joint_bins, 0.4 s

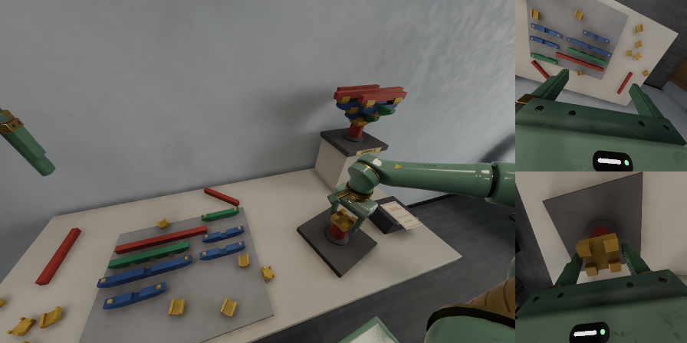R joints 93 86 -108 115 -125 85 -93, 357 -441 112, 0 -1 -100, 99 16 0, 72. L joints 142 41 -116 90 163 -119 84, 470 249 440, 0 0 -100, 0 100 0, 110. Torso joints 349. Base. Head -23 38. Camera 141 -34 599, 73 -31 -62, -39 -92 0

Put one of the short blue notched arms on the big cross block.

129 130 129 129 128 131 126 161 128 128 128 128 128 128 128 255 128 128 128 128 128 128
